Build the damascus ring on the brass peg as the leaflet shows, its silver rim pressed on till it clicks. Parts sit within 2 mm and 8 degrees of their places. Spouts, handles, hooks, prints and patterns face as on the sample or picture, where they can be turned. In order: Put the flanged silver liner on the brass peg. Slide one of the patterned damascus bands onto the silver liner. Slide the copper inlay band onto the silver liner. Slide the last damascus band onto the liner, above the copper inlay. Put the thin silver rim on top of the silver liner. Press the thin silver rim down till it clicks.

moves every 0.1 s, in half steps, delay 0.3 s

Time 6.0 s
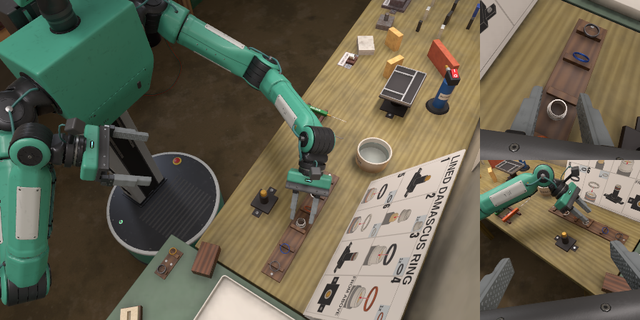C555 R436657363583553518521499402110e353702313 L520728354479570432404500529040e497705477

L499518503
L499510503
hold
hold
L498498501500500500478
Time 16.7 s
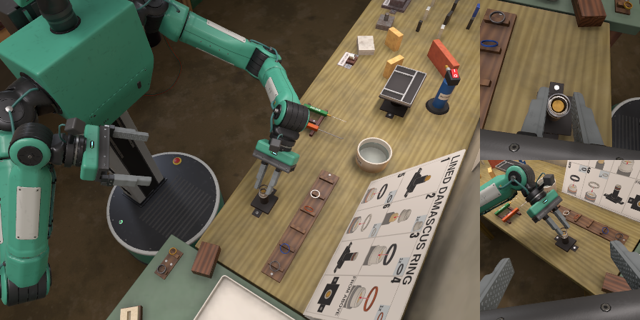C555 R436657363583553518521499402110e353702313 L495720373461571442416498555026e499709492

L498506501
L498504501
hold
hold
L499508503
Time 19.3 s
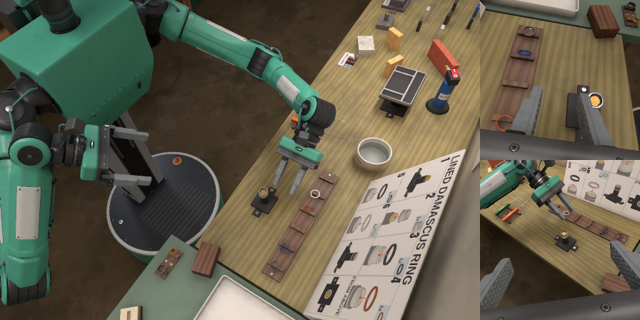C555 R436657363583553518521499402110e353702312 L515716370456562435417499555040e500705486

L520544491492500503500
L507532495495498503500
L502518499497498502500
L498508501
hold
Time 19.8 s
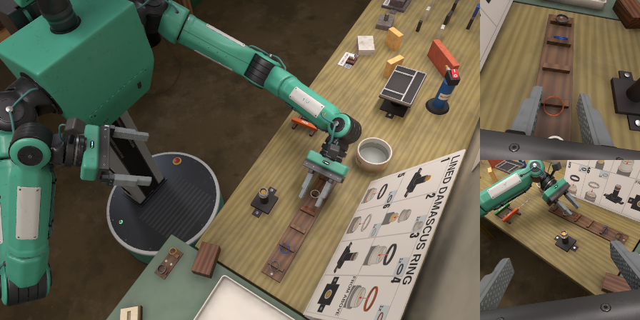C555 R436657363583553518521499402110e353702312 L527728367453555431417500556040e497707480

hold
hold
L495484503502500499500
L486470505503500498500
L465460509505500494500
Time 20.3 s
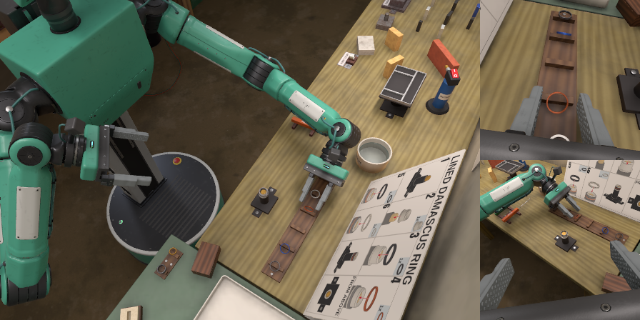C555 R436657363583553518521499402110e353702312 L527730366453554430417500556040e497708480

L442458515510500493500
L421458520512502492500e503506529
L413462521512502492500e500506529
L410472520512500492500e501504523
L417480520512500492500e502500518
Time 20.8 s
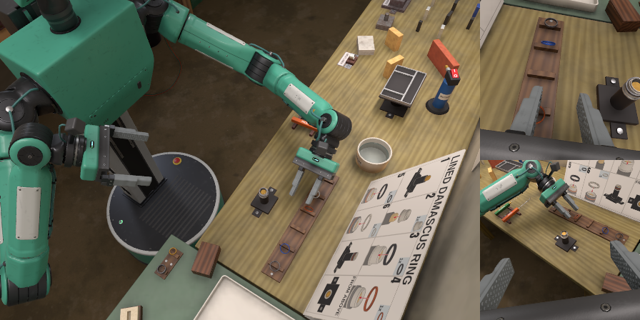C555 R436657363583553518522499402110e353702313 L516721369456561434417500556040e498708486

L434490516512502492500e503500508
L450500512511502495500
L468506507508500497500
L483508504505500497500
hold
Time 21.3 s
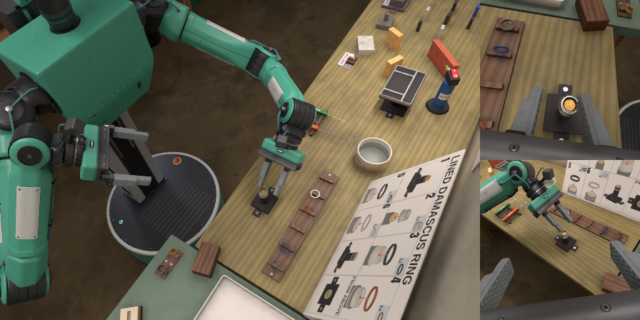C555 R436657363583553518521499402110e353702313 L497717373460570441417500556040e499708491

L497500502
hold
hold
L499510503
L499520503
L499518503
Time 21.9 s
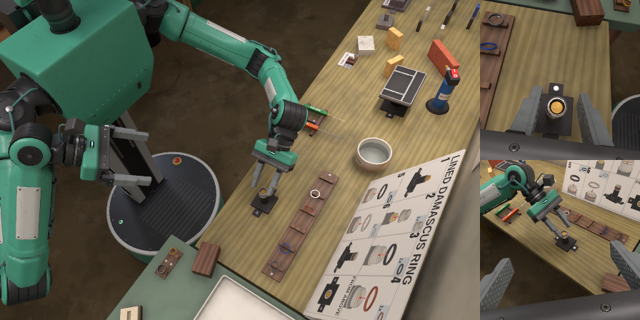C555 R436657363583553518521499402110e353702313 L494718373461572443417500556040e499708491

L499510503
hold
hold
L498498501500500500482
hold
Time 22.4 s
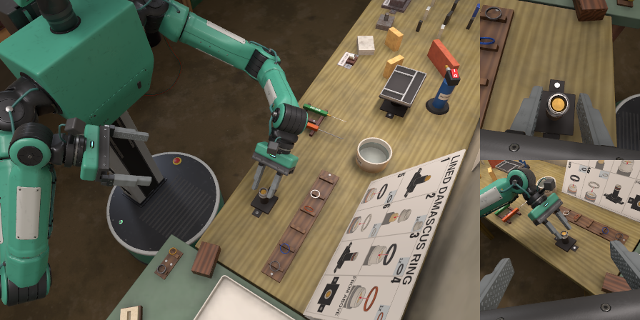C555 R436657363583553518521499402110e353702312 L495722373461572443417500556040e498710492

hold
hold
hold
L498498501500500500495
hold
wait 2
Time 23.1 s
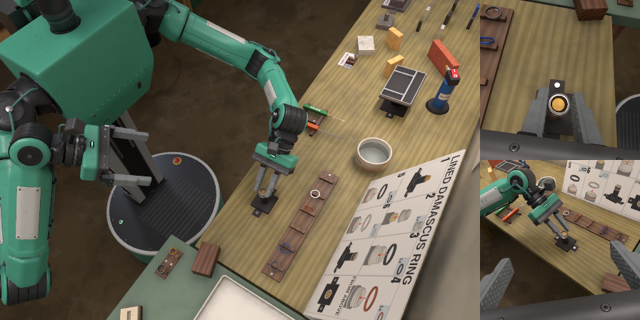C555 R436657363583553518521499402110e353702312 L495722373461572443417500556026e498710492

L499504503
L499510503
L499510503
L499504503500500500515
hold
hold
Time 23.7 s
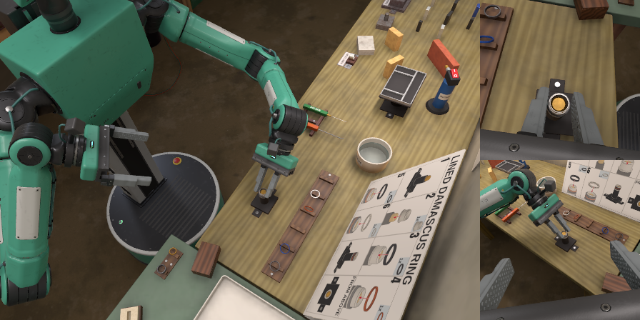C555 R436657363583553518521499402110e353702312 L495723373461572442417500556026e498710492

L498498501
hold
hold
hold
L499482503498500501500
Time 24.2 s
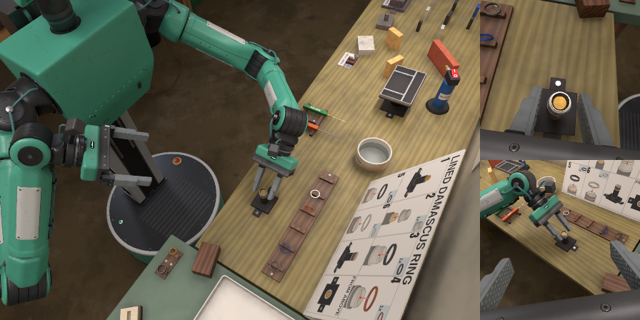C555 R436657363583553518521499402110e353702313 L495724373461572443417500556041e498711492

L501466502497500502500
L513448501493500505500
L530444499492500506500
L563460493490500507500
L589488488490500507500
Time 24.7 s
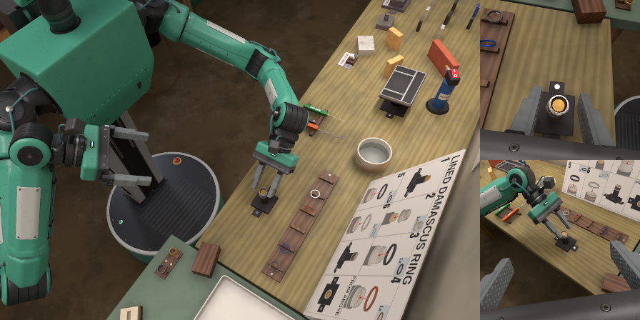C555 R436657363583553518521499402110e353702313 L496718373460570441417500556041e499709492

L599514486490500507500
L594532485489500505500
L578546486489498505500
L559552487489498505500
L538550489492498506500
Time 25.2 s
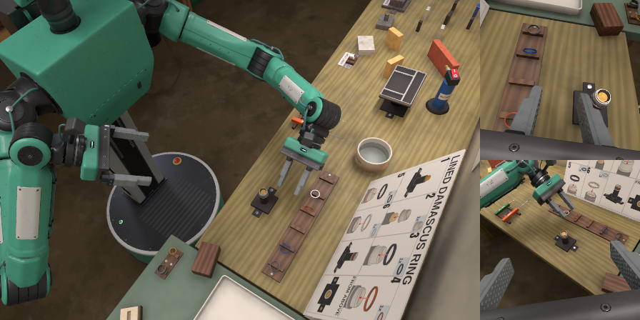C555 R436657363583553518521499402110e353702312 L517717370456562435417500556041e500705486

L520544491493500505500
L505530494494500502500
L501520497496498501500
L498508501
L499502503498500501500
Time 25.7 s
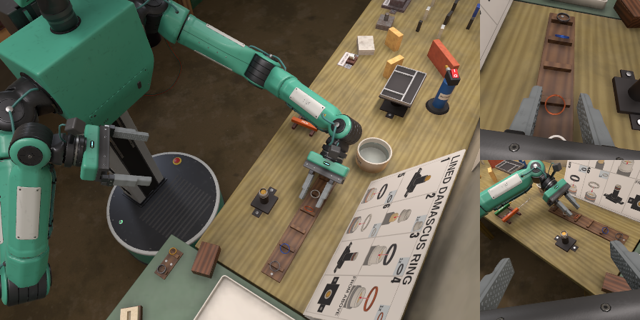C555 R436657363583553518521499402110e353702312 L527729367453555431417500556041e497707480

hold
hold
hold
hold
L496506498496498501500
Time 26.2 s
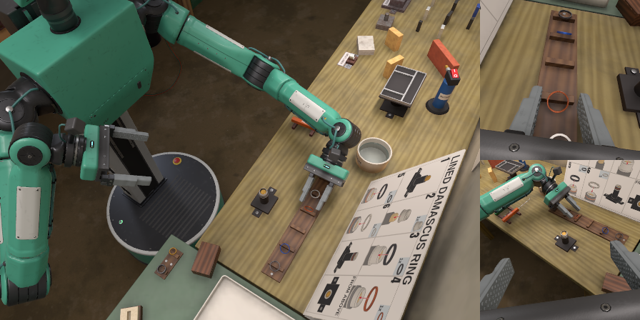C555 R436657363583553518521499402110e353702312 L527731366453553430417500556041e497708480

L494516495492498503500
L493516493
L494508495
L496502498
hold
L498500501500500500481
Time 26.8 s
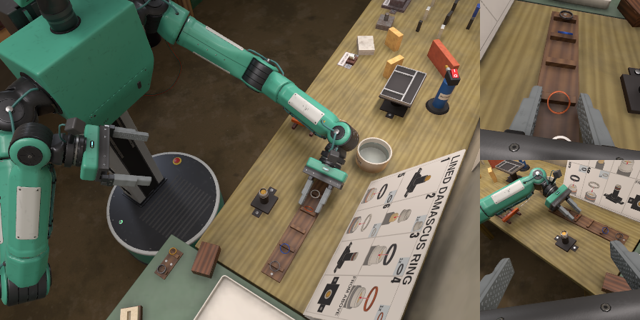C555 R436657363583553518521499402110e353702312 L526733365453550428417501555041e495710479

hold
hold
hold
hold
L497500502500500500494
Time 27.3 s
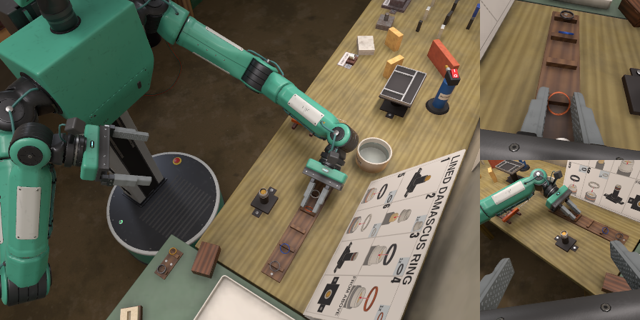C555 R436657363583553518521499402110e353702313 L526733365453550427416501555026e495710479

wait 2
L499490506503498501500
L501480509509492499500
L498464516517484496500
L489456520523476494500e513490537
L470454520524472493500
L450458519525472495500
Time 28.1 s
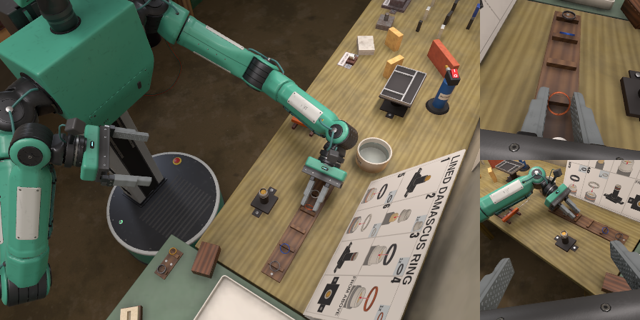C555 R436657363583553518521499402110e353702312 L526730366458556428413499550026e497709483

L439464517527472494500
R498498501 L435470515528472495500
L433476512528472495500
L432482510527472494500
L435490508527472494500
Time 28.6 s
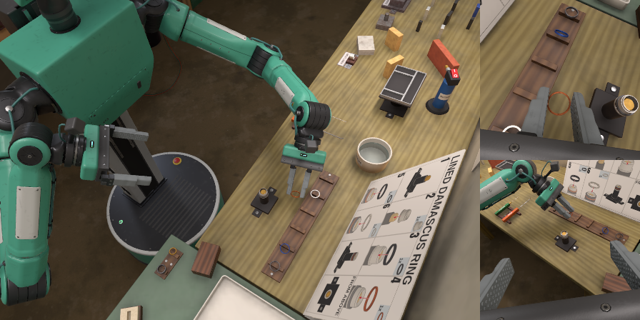C555 R436657363583553518521499402110e353702313 L514720371480574436403495525026e501705492

L442494508527472496500
L454502507525472495500e498490458
L467508505523476494500
L481512504517482496500
L491508501511488498500
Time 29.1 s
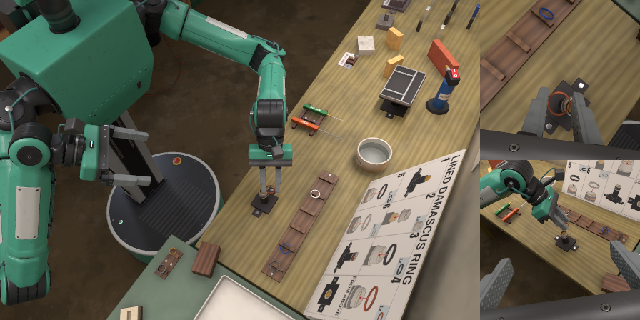C555 R436657363583553518521499402110e353702313 L499718372499588453400498498026e502700486

L497504502
hold
L499498503501500502500
hold
L499498503500500500500
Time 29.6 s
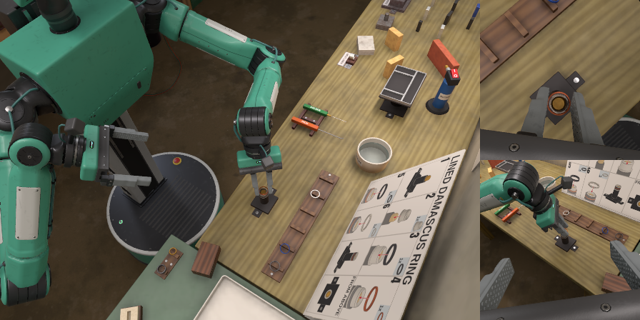C555 R436657363583553518521499402110e353702313 L496720372505592461401501489026e502700481

hold
L498502504
L497504502
L497506502
L498506501
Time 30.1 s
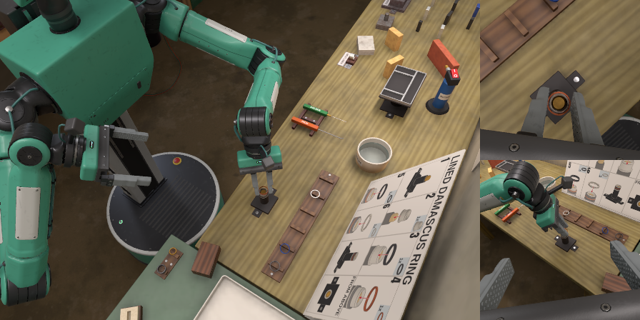C555 R436657363583553518521499402110e353702313 L496720373504592462401500489026e502700481

L499506503
L499506503
hold
hold
hold
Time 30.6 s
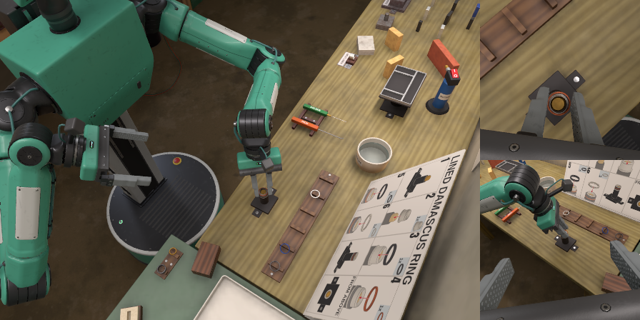C555 R436657363583553518521499402110e353702313 L496722373505592461401500489026e501700482

L499502506
L499500506
L499500506
L499500506
L499500503
L499502503
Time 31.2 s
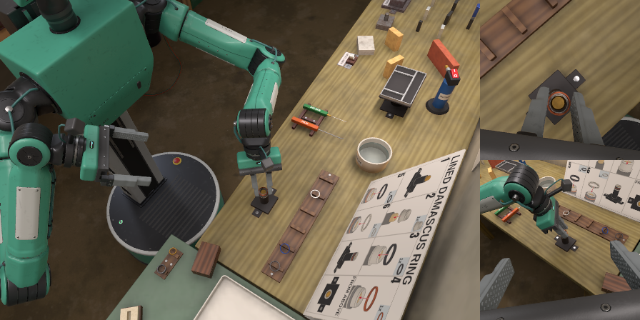C555 R436657363583553518521499402110e353702313 L496722373504592462401500489026e501701482

hold
hold
hold
L499502503
L499506503
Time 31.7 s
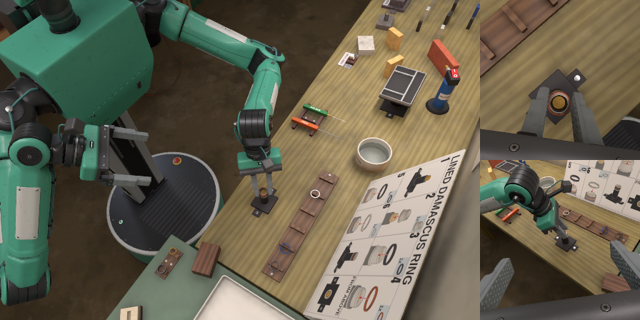C555 R436657363583553518521499402110e353702313 L496723373504592462401500489026e501701482

hold
L498502501500500500514
hold
hold
L499498503
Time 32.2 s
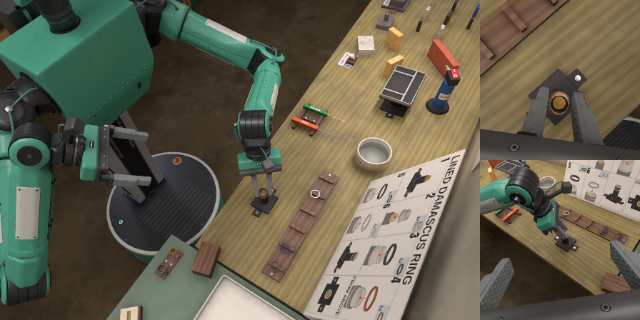C555 R436657363583553518521499402110e353702313 L496723373505592462401500489026e501701482

hold
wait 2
L499484503497500499500
L499470498494500499500
L500466476489500498500
L504472449484500498500
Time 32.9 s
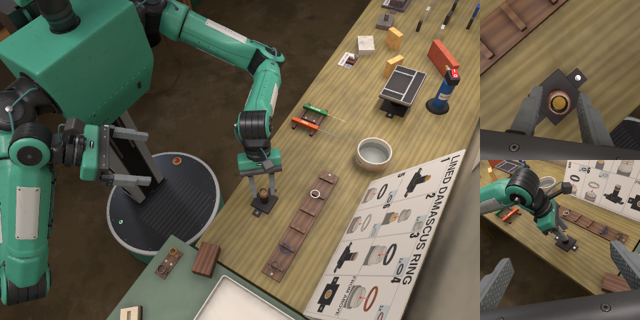C555 R436657363583553518521499402110e353702313 L496723373504592461401500489040e501701483

L506482423483500500500
L507492411482500498500
L506502406483500497500
L508508405482500498500
L507514408482500498500
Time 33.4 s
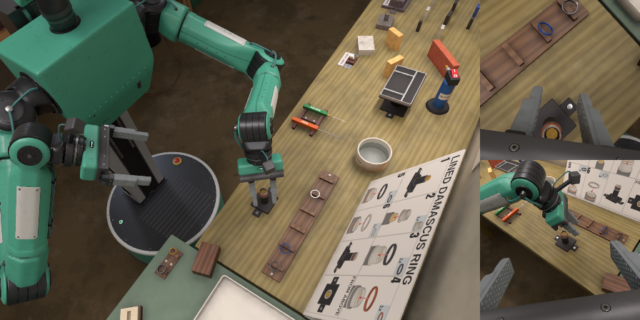C555 R436657363583553518521499402110e353702313 L497717358505586450401500489040e499700474

L507520411481500496500
L506524421481500496500
L506528431482500498500
L504530449482500498500
L502528467483500497500
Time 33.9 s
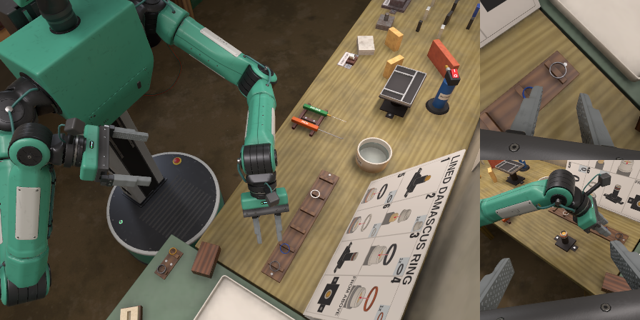C555 R436657363583553518521499402110e353702312 L499722334507577437401500489040e492701459

L502524484489500498500
L501514494492500498500
hold
L501502504
hold
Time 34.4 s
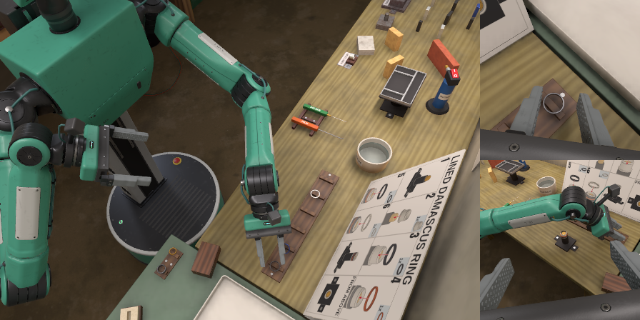C555 R436657363583553518521499402110e353702313 L500729325508569428401500489040e488705456

hold
L503498498500490500500
L508502494500480500500
L507510495500476500500
L503516501500476500500
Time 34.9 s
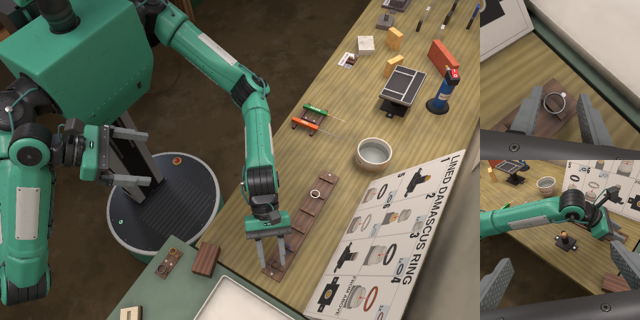C555 R436657363583553518521499402110e353702313 L501730325510569428401500487040e487706456

L499514503
L499508503
L501504504
hold
L499498503
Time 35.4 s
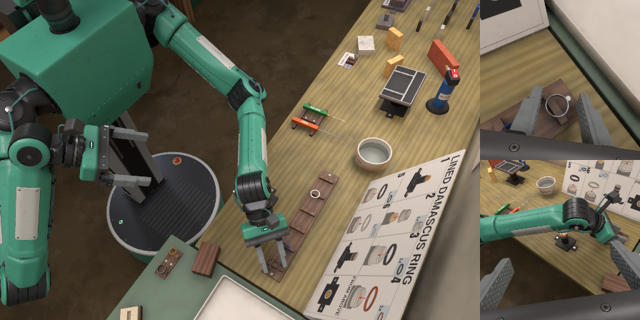C555 R436657363583553518521499402110e353702313 L501733324520569431404500472040e485708454

L499496503500498500482
hold
hold
hold
hold
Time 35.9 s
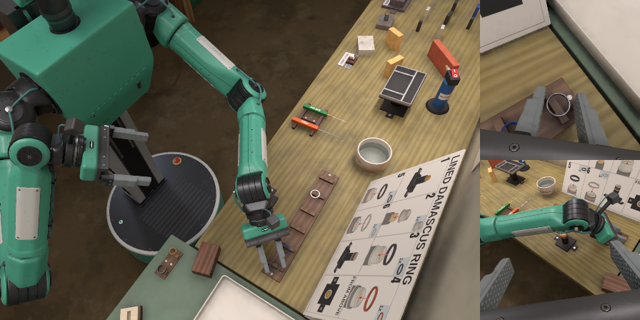C555 R436657363583553518521499402110e353702313 L502733324521569431404500471026e485708454

L498498501498500501495
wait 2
L499484503
L499468506
L497454524e511496512
L495450547
L492454571
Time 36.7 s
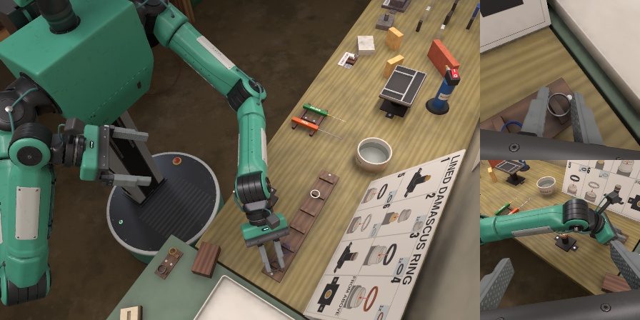C555 R436657363583553518521499402110e353702313 L501731324521569430404500471026e485707454

L492460588
L490470596502502499500
L489476597
L488482600
L490486599
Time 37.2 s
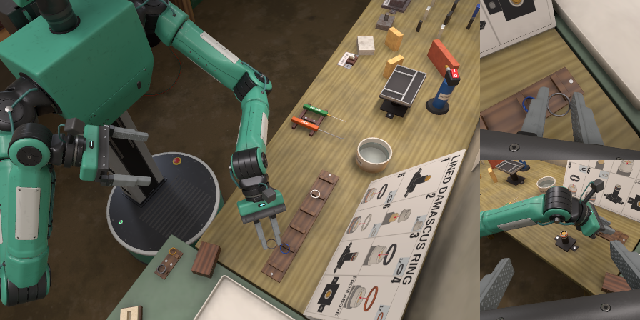C555 R436657363583553518522499402110e353702313 L500720340521569430404500471026e492710469

L491494593
L491500583
L492506566
L494508548
L496512529
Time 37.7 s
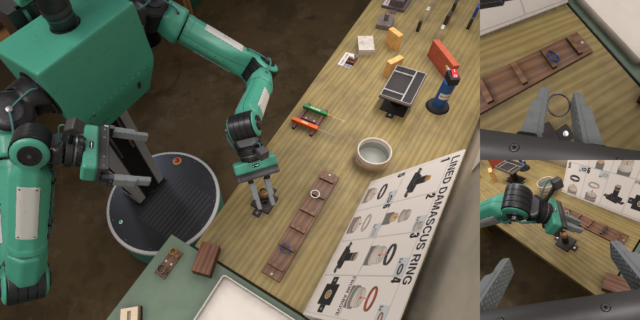C555 R436657363583553518522499402110e353702313 L497717364521569431404501472026e496713491

L498512516
hold
hold
L499498503
hold
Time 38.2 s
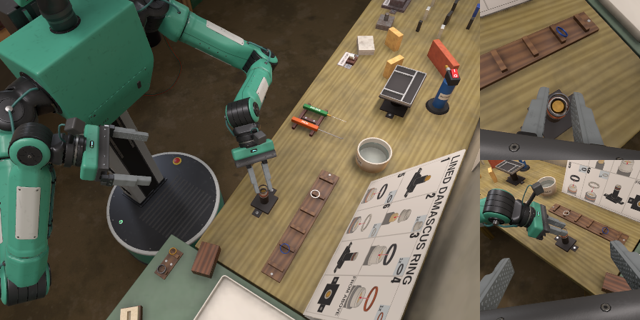C555 R436657363583553518521499402110e353702313 L496719373521569431404500472026e496714498

hold
L498500501
L499502498
L499506498
L498506501
L498508501
L498508501
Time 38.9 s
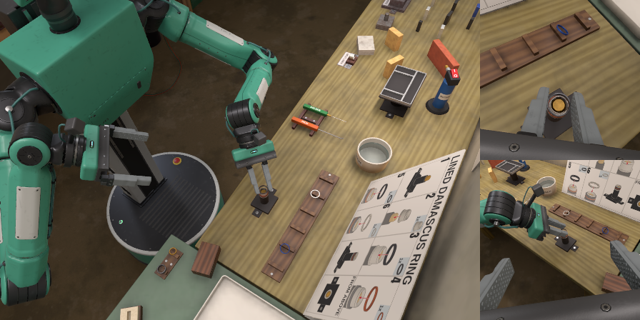C555 R436657363583553518521499402110e353702313 L496720373521569431404500472026e495714498

L498506501
hold
hold
hold
L499504503
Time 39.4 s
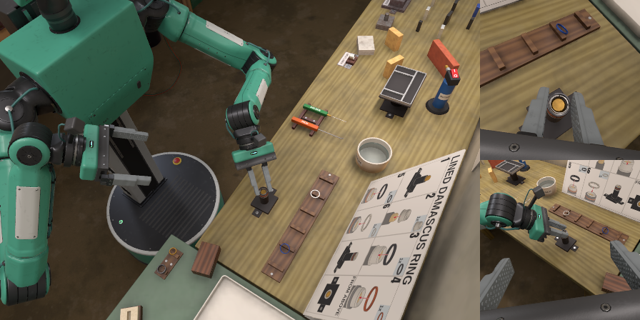C555 R436657363583553518521499402110e353702313 L496721373521568430404500472026e495715498

L498500501
hold
L497500499
L498504501
L498506501
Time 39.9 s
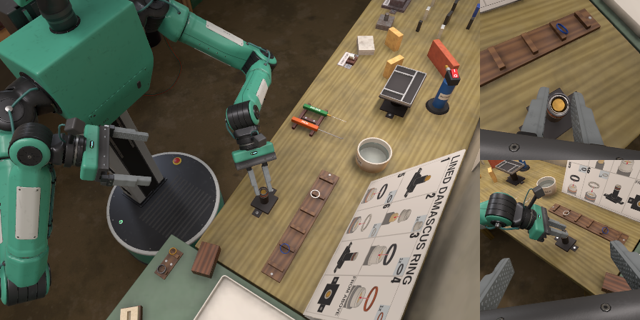C555 R436657363583553518521499402110e353702313 L496721373521569430404500472026e495715498

L499502503
hold
hold
L499502503500500500514
hold
hold
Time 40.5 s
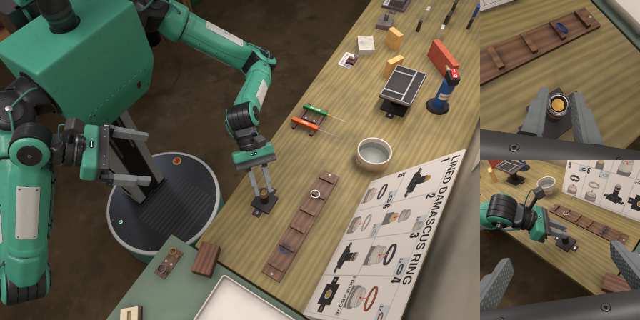C555 R436657363583553518521499402110e353702313 L496722373521569430404501472026e495715498

hold
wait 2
L498484501
L504472502
L528468502501502502500
L555478506501504502500
